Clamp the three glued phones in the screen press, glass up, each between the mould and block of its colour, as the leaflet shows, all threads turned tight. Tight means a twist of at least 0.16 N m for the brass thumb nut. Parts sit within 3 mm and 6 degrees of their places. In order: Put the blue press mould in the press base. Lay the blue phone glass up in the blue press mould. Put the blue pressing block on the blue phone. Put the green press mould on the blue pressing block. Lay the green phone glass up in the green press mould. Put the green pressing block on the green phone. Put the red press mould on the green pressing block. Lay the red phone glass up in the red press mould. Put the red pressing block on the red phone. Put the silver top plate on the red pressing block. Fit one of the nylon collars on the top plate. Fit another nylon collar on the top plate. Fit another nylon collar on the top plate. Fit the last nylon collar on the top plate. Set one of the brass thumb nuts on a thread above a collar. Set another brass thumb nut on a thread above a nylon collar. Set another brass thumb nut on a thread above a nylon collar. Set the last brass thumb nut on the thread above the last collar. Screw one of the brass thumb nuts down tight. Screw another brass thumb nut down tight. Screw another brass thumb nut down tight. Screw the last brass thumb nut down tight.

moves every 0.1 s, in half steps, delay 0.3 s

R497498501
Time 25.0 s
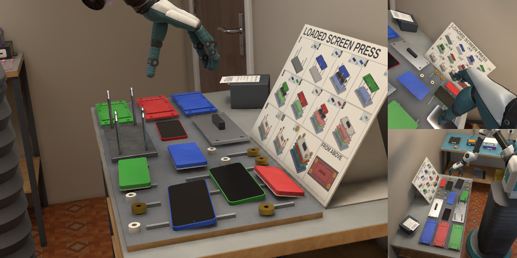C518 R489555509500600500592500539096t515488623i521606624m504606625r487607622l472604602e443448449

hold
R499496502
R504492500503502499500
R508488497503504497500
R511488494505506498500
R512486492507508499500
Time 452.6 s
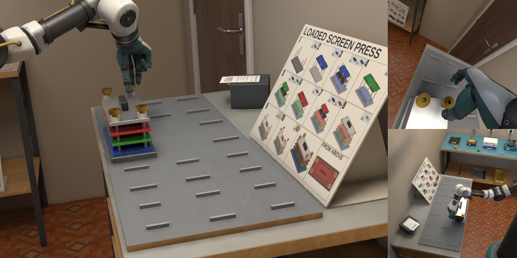C518 R452583599500600500511500599074t513501624i523589625m506589625r490540566l478539559e382546539

R505496530t500510501
R514496525t497513501
R521496517t493514500
R525496502t490511500
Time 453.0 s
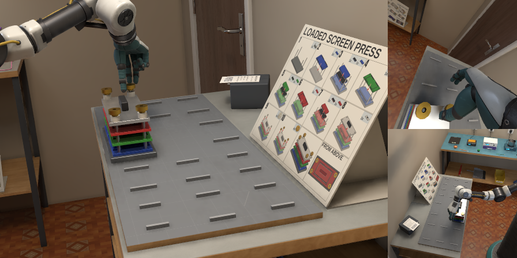C518 R450583604499600499511501599079t518495624i523589625m506589625r490540566l478539559e381545543

R523498486t490505499
R513496473t492500500
R505496467t494495500
R494498465t496491500
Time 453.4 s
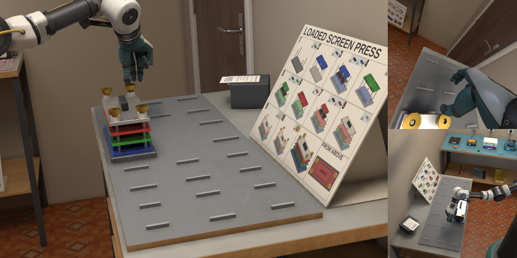C518 R453583608500600499511501599064t519511624i523589625m506589625r490540566l478539559e383539547

R488498465t500486500
R479500472t504484500
R474500485t508486500
R475498498t509491500
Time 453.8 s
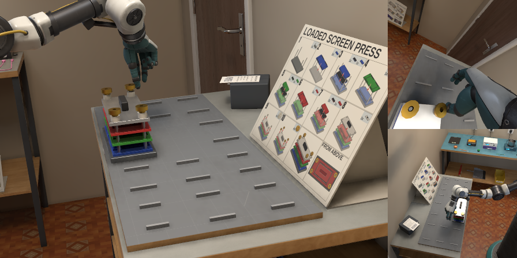C518 R456583603500600500511500599057t508517624i523589625m506589625r490540566l478539559e384540543

R478496511t505499500
R485496522t502504501
R493498527
R501496529t500505501
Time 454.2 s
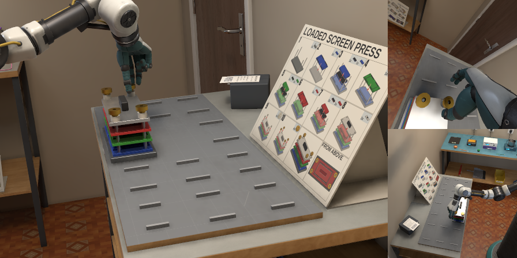C518 R452584599500600500511500599074t513500624i523589625m506589625r490540566l478539559e382546539

R508496529t499509501
R514496525t495512501
R519496516t492514501
R524496499t489511500
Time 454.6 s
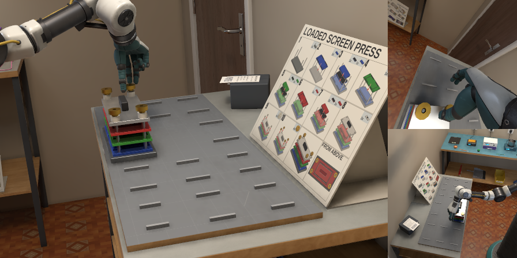C518 R450584604499600499511501599079t519496624i523589625m506589625r490540566l478539559e381545543

R523498486t487507499
R515498474t491500499
R506496468t493495499
R494496465t497491500
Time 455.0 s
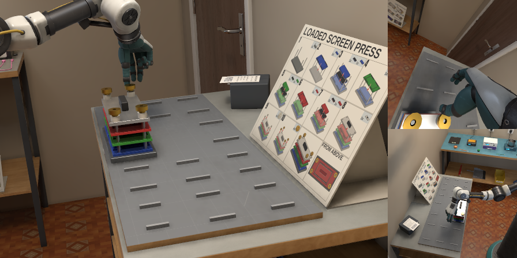C518 R453583608500600499511501599064t518510625i523589625m506589625r490540566l478539559e383539547

R486498466t501488500
R480498475t505487500
R476498486t508489500
R475498498t509493501
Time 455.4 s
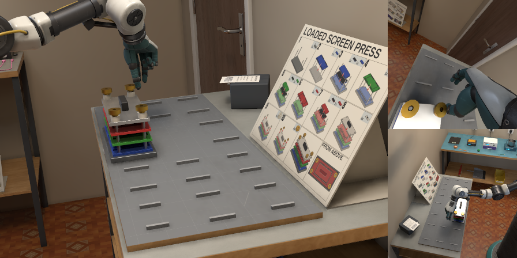C518 R456583603500600500511500599059t507515623i523589625m506589625r490540566l478539559e384540543

R478498511t505499501
R485496520t502503501
R491496527t500504500
R499496530t500506500
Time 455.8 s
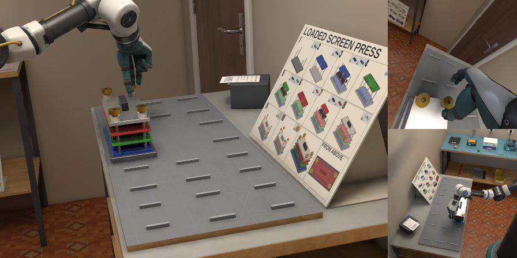C518 R452584599500600500511500599074t513500624i523589625m506589625r490540566l478539559e382546540

R508496529t499509501
R514496523t496511501
R522494515t492512501
R526496500t489509500
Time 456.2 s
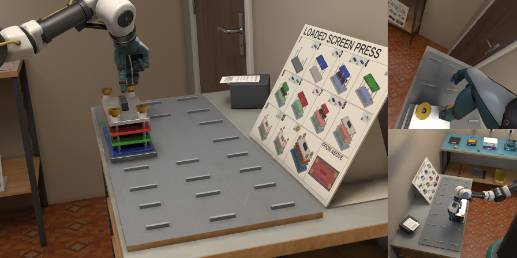C518 R450584604499600499511501599077t519497624i523589625m506589625r490540566l478539559e381545543

R526498484t489504499
R517498473t491499499
R509496467t494495499
R496496466t497491500
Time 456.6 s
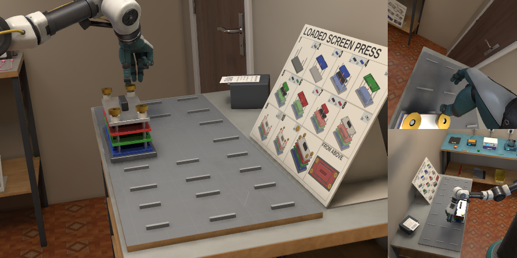C518 R453584608500600500511500599064t518510625i523589625m506589625r490540566l478539559e383539547

R485496468t501489500
R475498477t503490500
R473498487t505493500
R483498495t506496500
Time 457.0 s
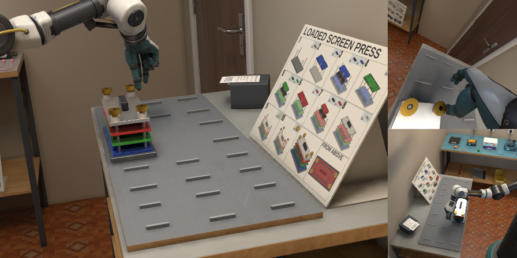C518 R456584603500600500511500599062t508512624i523589625m506589625r490540566l478539559e385539544

Rt504500500
Rt502503501
R498496499
R497494497t501502500i500493500m500494500
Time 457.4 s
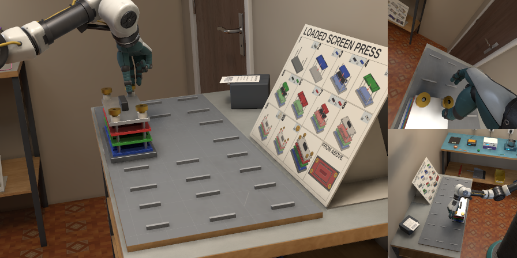C518 R452584599500600500511500599073t513501624i523589625m506589625r490540566l478539559e382546539

R496494490t501500500i500487500m500488500
R493494480t500499500i500487500m500488500
R492492471500498500500i500489500m500488500
R494494467500494500500t500514500i500498500m500498499r500500499l501500499
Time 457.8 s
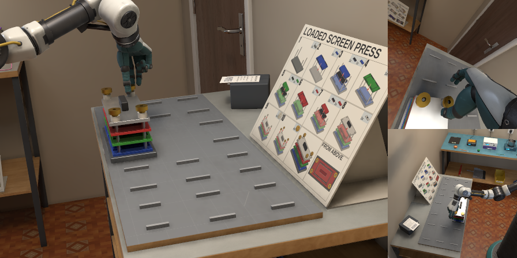C518 R452584599500600500511500599070t515503624i523587625m506588625r490540566l478539559e382546539

R496494477500480500500t500505500i500497500m500496500r500500501l501500500
R496496490500464500500t500511500r500500501
R498494499500454500500t500512500
R497496501500452500500t500509500i501500500
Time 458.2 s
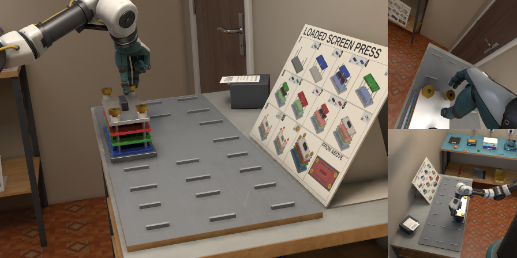C518 R452583594500600500509500600053t515505625i523573625m506574625r490540566l479539559e383549534

R497496501500462500500t501516497i499491498m500492497r500500498l500500499
R496496500500476500500t500503500i500500501m500500499r500500499l499500500
R496494499500488500500t501510498i499496500m500496499r500500498l500500499
R494494498t499496501i501504501m500504502r500500501l500500501
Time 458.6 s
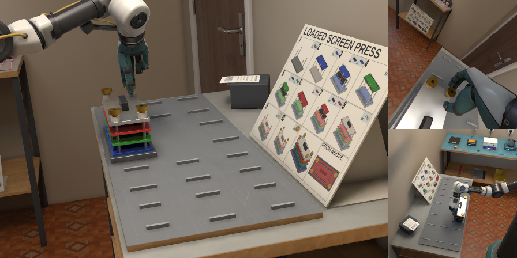C518 R452583592500600500479500598037t515519625i524571625m506571626r490540567l479539559e388540538

Rm500503501r500500501
hold
Ri500501500
hold
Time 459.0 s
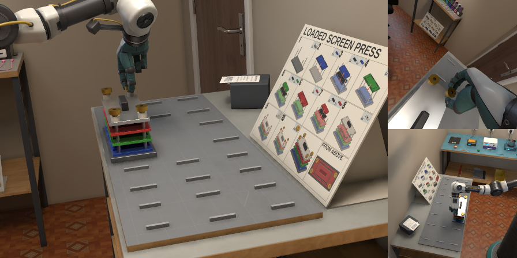C518 R452583592500600500468500595026t516528623i523569625m506569625r490540565l479539559e390534540

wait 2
Rt500506500i500494500m500495500
hold
Rt500505500i500494500m500495500
Rt500501499i500499499m500499499
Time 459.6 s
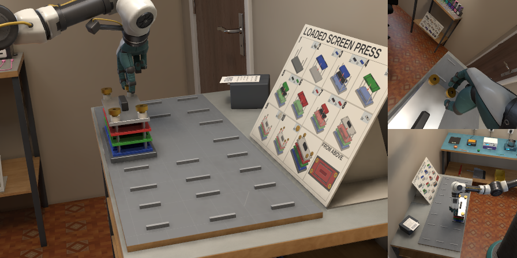C518 R452583592500600500468500595034t515522624i524571626m506571625r490540566l478539560e390534540

Rt501505499i499497499m500498499r500500498l501500498
Rt501510497i499495498m500495498r500500497l501500497
Rt501511497i499494498m500494498r500500497
Rt501511497i499493498m500493498r500500497l501500497
R498496499500504500500r500500497
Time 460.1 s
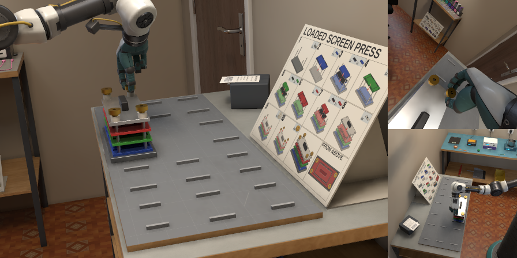C518 R452583593500600500468500595023t515529624i524566625m506568625r490540566l479539559e390534540

R498496499500524500500r500500497l501500498
R497494501501548498500r500500497l500500498
R497494501501560498500l500500498
R497494501500568500500r500501497l500501498
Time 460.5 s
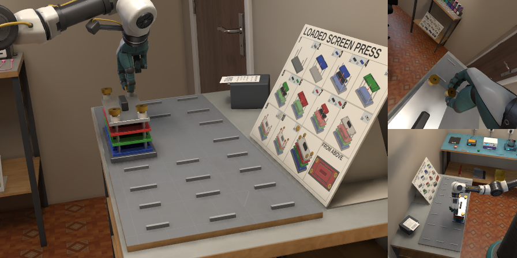C518 R452583592499600500469500595020t515531623i524565625m506567625r490540562l479539556e390535540

R497496501500584500500
R497496501500600500500
R496496500500608500500t500511497r499501499l500501499
R497496501500610500500
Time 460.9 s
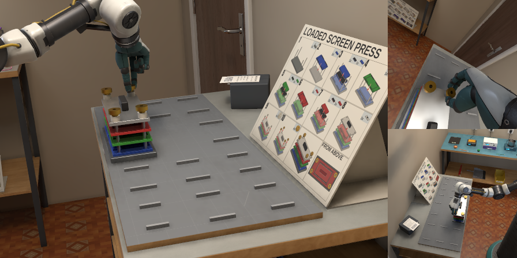C518 R452583593500600500509500600020t516531624i524565625m506567625r491540558l479539553e383549534

R497496501498612499500
R498496499498612499500i499494499r500501499l500501499
R498496499498614499500
R498496499498614499500
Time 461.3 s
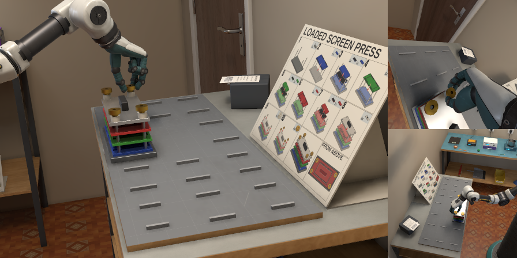C518 R451583593499600501575500566020t516530624i524564625m506566625r490541557l479541552e370559537

R498496499498610499500
R496496499498604499500
R496496499498584499500
R496496499498562499500t500510497r500501500
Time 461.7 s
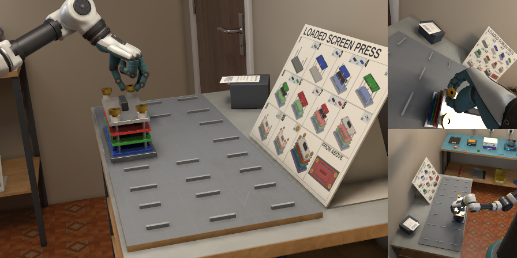C518 R451583593499600501599501490020t515530624i524564625m506566625r490542556l478542551e364556551

R496496499500552500500
R496496499500550500500t500509497i499495498
R496496499500536500500
R494496498500516500500t501510498
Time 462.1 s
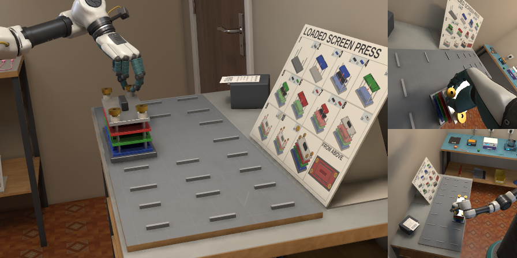C518 R452583594500600500575500434020t515530624i524564625m506566625r490542556l478542551e369542561

Rt501511497
Ri499495499
Rt500510497
R496496499t500505499i500498499m500498499
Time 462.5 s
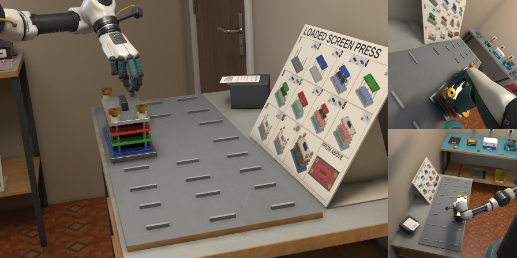C518 R452583593500600500556500417020t515530624i524564625m506566625r490543556l478542551e373531565

Rt500499500i500500499m500501500
Rt500497500i500503500m500503500
Rt500496500i500504500m500503500
hold
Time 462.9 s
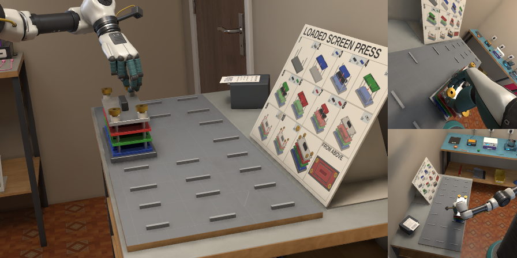C518 R452583593500600500556500417021t515530624i524564625m506566625r490543556l478542551e373531565

Rt500498500r500499502l500499501
Rt500498500l500499504
Ri499501500r500498506l500499503
R496496500500486500500r500499504l501499505
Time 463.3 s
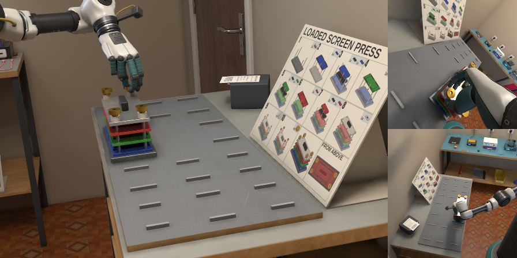C518 R452583593500600500556500417028t515526624i524568625m507570625r490543556l478542551e373530565

R496496500500466500500l500500503
R494496498500452500500r500500502l500500503
R496494499500448500500r500500502
R496496499500440500500t500499500r500500502
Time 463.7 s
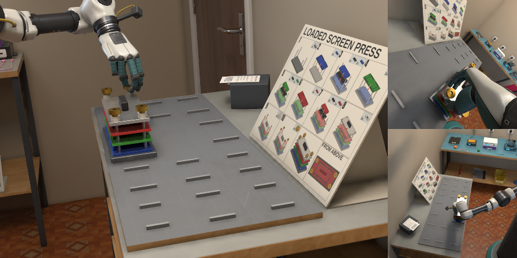C518 R452583593500600500559500419031t515524624i524569625m507570625r490541561l478540555e373532565

R496498499500420500500r500500502l501500501
R496498499501402498500r500500502
R496496499501392498500i500501501
R499494497500390500500r500500501l500499501
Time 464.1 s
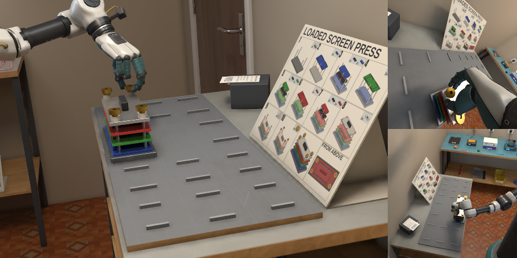C518 R451583593499600500585501447031t515524624i523570625m507570625r490541564l478540558e367547558

R498494499500388500500
R498496499500386500500t500500501
R498496499502386501500
R498496499502388501500
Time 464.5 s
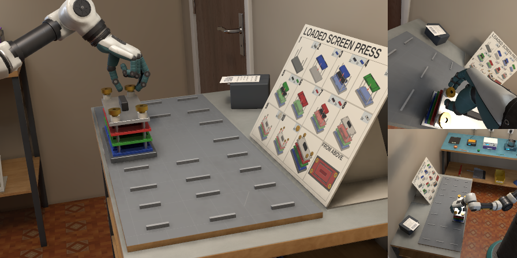C518 R451583593499600499598501520032t515523624i523571626m507570625r490541565l479540559e364559546

R498494499502390501500
R499494502502396501500
R499494502502414501500
R498494499502432501500
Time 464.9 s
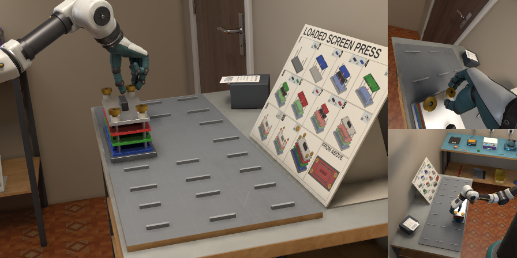C518 R452584593500600499552501585032t515523625i523571626m507570625r490540566l479539559e374557534

R496494499499442502500
R496494499500450500500
R496494500500470500500
R496496500500490500500
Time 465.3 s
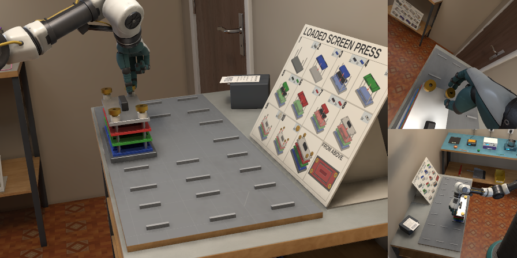C518 R452583593500600500491500600032t515523625i523571626m507570625r490540566l479539559e386544536

hold
hold
Rt500506500i500494500m500495500
R496496499
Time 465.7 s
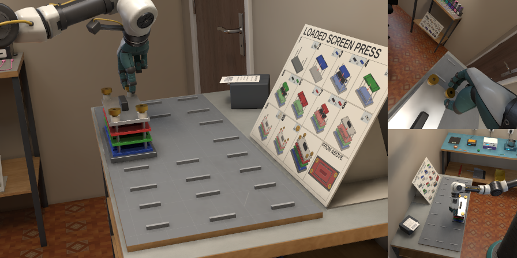C518 R452583593500600500468500595032t515523625i523571626m507570625r490540566l479539559e390533541

Rt500502499i500498499m500498500
Rt500506498i500497499m500499499
Rt501511497i500495498m500496498r500500497l500500498
Rt501514496i499493498m499495498l501500497
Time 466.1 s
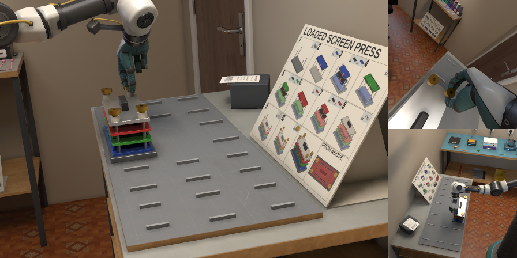C518 R452583593500600500468500595024t515527624i524566625m507566625r490540566l479539559e390534541

Rt501511498i499494499r500500497
Rt501511497i499494499r500500497l501501497
R496494500500506500500m500496499
R496496500500528500500t502512497i499493498m500495499r500500497l500500498
R496496500500548500500r500500497l500500498
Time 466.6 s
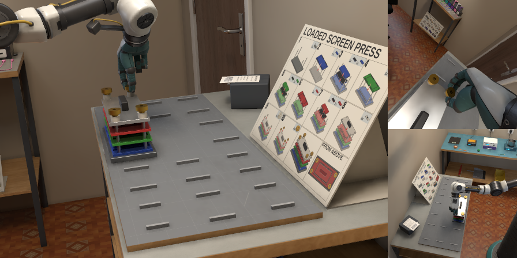C518 R452583593500600500468500595020t515530624i524566625m506565624r490540562l479539557e390534540

R494494500500556500500
R494496500500566500500t502511497m500497499r500501498l500501498
R496496500500584500500
R495496502500598500500t502508498i499495499m500498499r499501498
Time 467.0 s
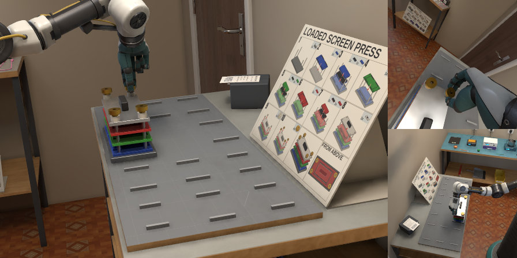C518 R452583593500600500491500600020t515530624i524565625m506564625r491540559l479540553e387542537

R495496502498606499500r499501499l500501499
R495496502498608499500t502507498
R497496503498610499500i499495499r500502499
R497496503498610499500
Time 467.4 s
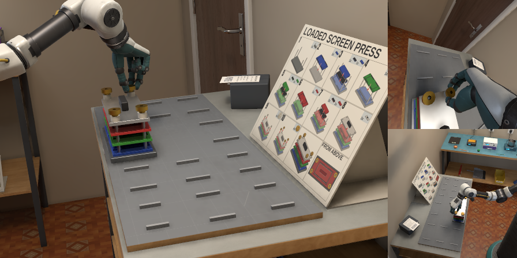C518 R452583593499600500551500586021t514530624i524565625m506565625r490541557l479541552e377555533

R497496501498610499500
R497496501498610499500t503509498
R497496501498610499500
R497496501498602499500t502510498i499494498m500496499
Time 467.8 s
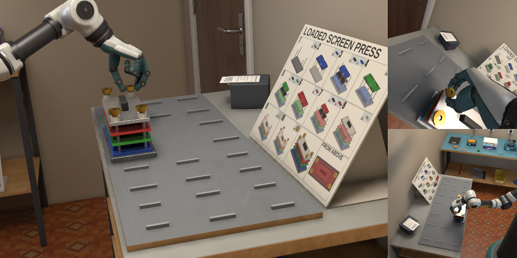C518 R451583593499600500597501524021t514530624i523565625m506565625r490543556l478542551e365560543

R497496501498588499500
R497496501497574501500
R498496499499564502500t505509498i499496499m500496499
R494496498499540502500t505508498
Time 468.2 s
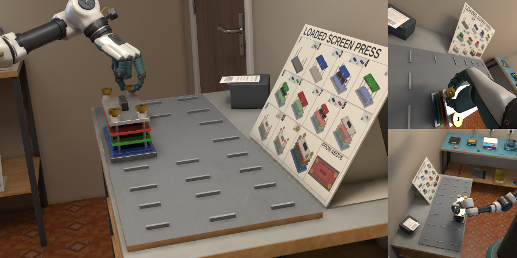C518 R452583593500600501587500450021t513529624i523565625m506565625r490543556l478542551e365550556

Rt505507499i500498500m500496499
R493496497t505506499i500499500r500500501
Rm500496499r500499501l500500501
Rt502504499m500498499
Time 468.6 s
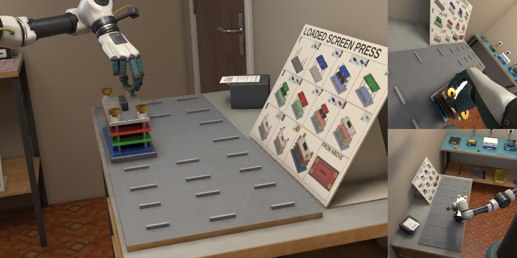C518 R452583594500600500563500422020t514530624i523563625m506567626r490543556l478542551e371536563

Rt500501500i500499500m500499500r500500499
Rt499499500i500501500m500501500r500501499l500500499
Rt499497500i500503500m500503500
Rt500495500i500505500m500505500
Rt500495500i499505500r500499502l501498503
Ri499503500m500501500r500498506l500499503
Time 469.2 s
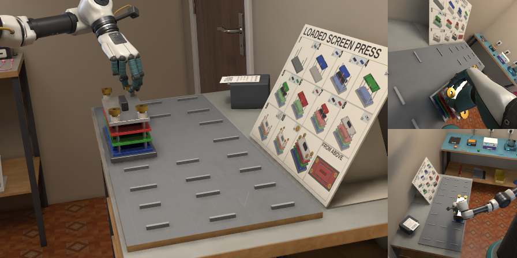C518 R452583593500600500563501422023t515529625i524565625m506567626r490543556l478542552e371535564

Rr500499504l501499505
Rr500497504
Rt501500500r500498504
R498496499501496498500l500500502
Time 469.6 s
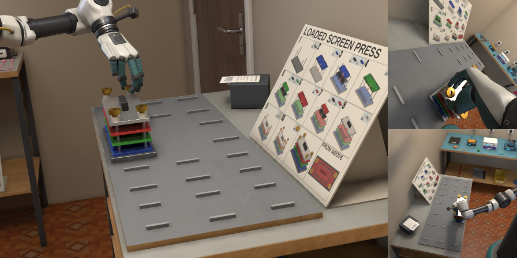C518 R451583593499600500563501422033t514524625i524571625m506572626r490542559l478540553e371536564

R497496501501474498500
R496496499500448500500r500501502l500500502
R494496498498436499500
R494496498500422500500
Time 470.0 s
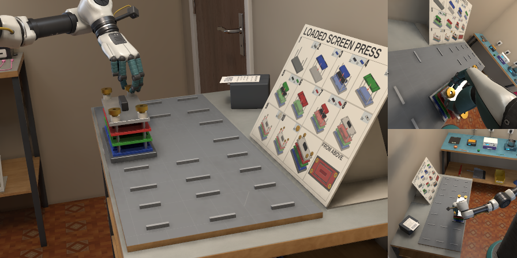C518 R452583593500600501564501423033t515523625i523571625m506571626r490539564l479540557e371536563

R496496500500404500500l500499501
R497496501501394498500
R497496501501392498500
R497496503501422498500
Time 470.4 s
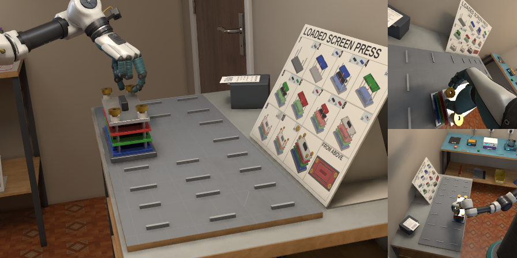C518 R451583593499600500591501459033t515523625i523571625m506571626r490540566l478540559e365550556

R497494501501466498500
R497496503500492500500
hold
R496496500t500503500i500497500m500497500
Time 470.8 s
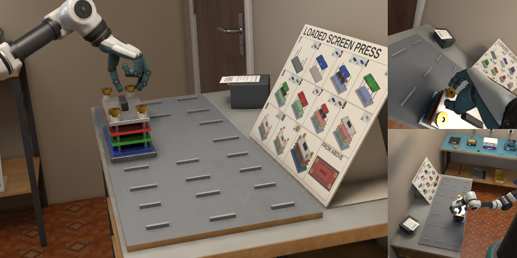C518 R451583593500600500596500527033t515523625i523571625m506571626r490540566l478539560e364559545

Rt500506500i500495500m500494500
Ri500495500m500494500
Rt500505500i500495500m500494500
Rt500505500i500495500m500499499
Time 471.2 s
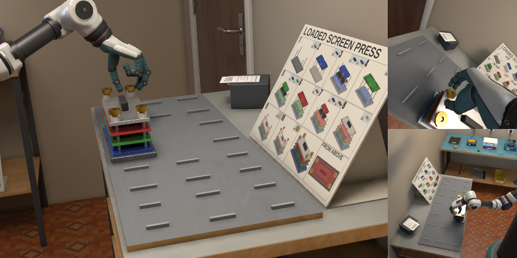C518 R451583594500600500595500531031t515524625i523570625m506570626r490540566l478539560e364560544

Rt500509497i500496498m500494497r500500499l501500499
Rt502521493i499491497m499488495r500500497l501500497
Rt502521492m499488495
Rt501521492i498490497m499487495r500500497l501500497
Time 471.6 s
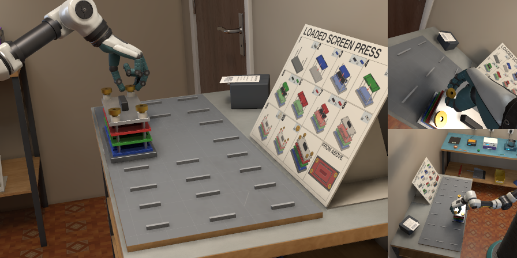C518 R451583594500600500595500531022t515529625i524564626m507567626r490540566l478539560e365560544

Rt501521492r500500497
Rl501501498
Rr500500497l500500498
Rl500500498
Rr499500497l500500498
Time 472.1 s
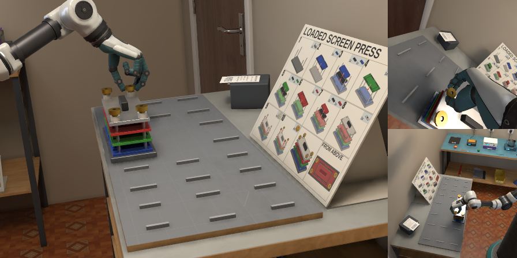C518 R451583594500600500595500531019t516531624i523564625m506565625r491540561l480539555e364560544

R498496499500502500500
R498496499500518500500
R498494499500538500500t500521492r500501499l500501499
R498496499500552500500t501523491i499489496m500487494
R498496499500558500500t503527489i498488495m500484493l500501499
R499494497498542499500t506530487i498488495m499482492r500501499l500501499
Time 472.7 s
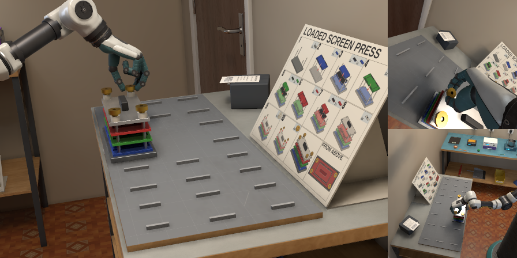C518 R451583594500600500597500526018t516531624i523563625m506565625r490540558l479540553e364559545

R499494497498520499500t508530487i498489496
R498494495t510530487r500502499
hold
Rt510529488
